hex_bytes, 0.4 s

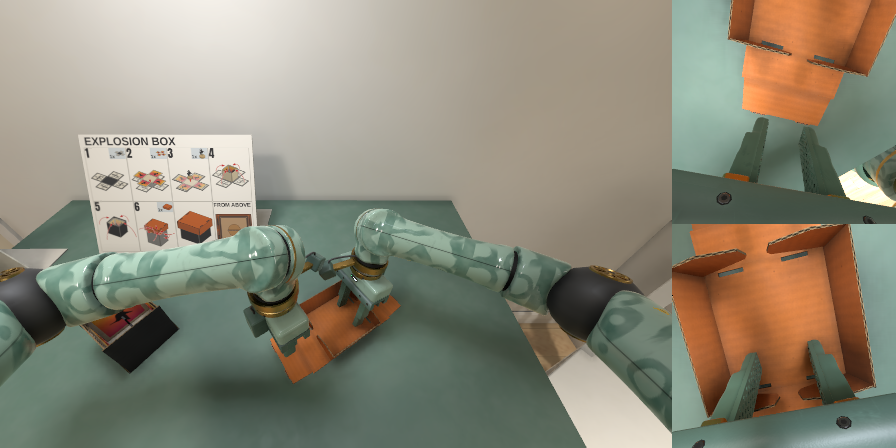R 30 510 303, -21 97 -14, -58 -1 82, 45. L -91 455 214, -3 100 -3, 59 0 -81, 30. Base. Camera 1326, 0 66 75, 100 0 0

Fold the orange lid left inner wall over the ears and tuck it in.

8008008008008008009836837EE98680380181CB91800800800
